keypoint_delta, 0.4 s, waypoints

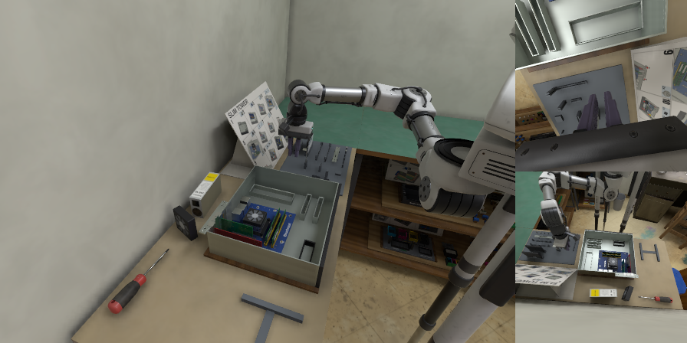R 131 503 864, 0 100 0, -93 0 36, 13. Base. Camera 623, 0 56 83, 100 0 0

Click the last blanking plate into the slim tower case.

R565500581500500501500500501 B500500500
